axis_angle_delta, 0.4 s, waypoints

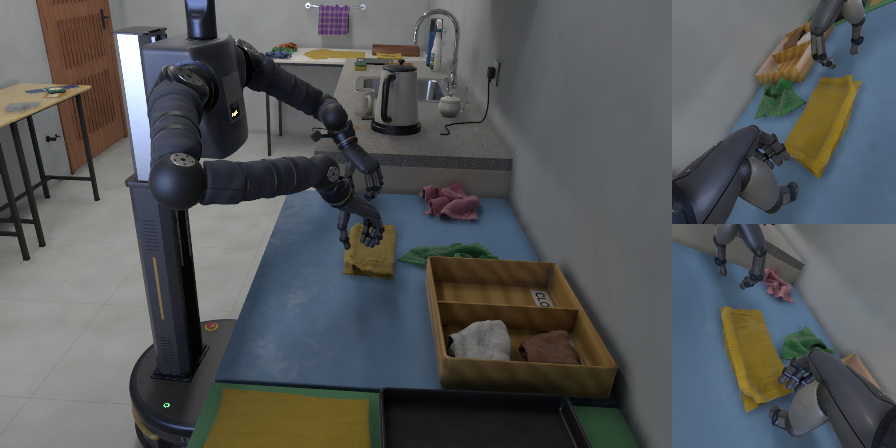R 463 -220 89, 0 0 -100, 75 66 0, 33, tips 15 23 124, 21 71 125, 4 71 125, -12 72 122, -28 74 110. L 445 44 96, 0 0 -100, -86 51 0, 32, tips 15 -24 124, 21 -71 125, 4 -70 125, -13 -71 122, -28 -73 109. Base. Camera 558 -1333 670, -11 89 -43, 99 14 2

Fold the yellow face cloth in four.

right position: 0.1 -0.1 -0.1; rotation: 0.32 -0.09 0.94 1.5; gripper: 2.8; thumb: 0.1 0.4 0.0; index: 0.0 -0.2 0.0; middle: 0.0 -0.1 0.0; ring: 0.0 -0.3 0.0; little: 0.0 -0.3 0.0
left position: 0.1 0.5 0.3; rotation: 0.74 -0.31 0.60 0.1; gripper: 3.4; thumb: 0.0 0.0 0.0; index: 0.0 -0.1 0.0; middle: 0.0 -0.1 0.0; ring: 0.0 -0.1 0.0; little: 0.0 0.0 0.0
base: 0.0 0.0 0.0
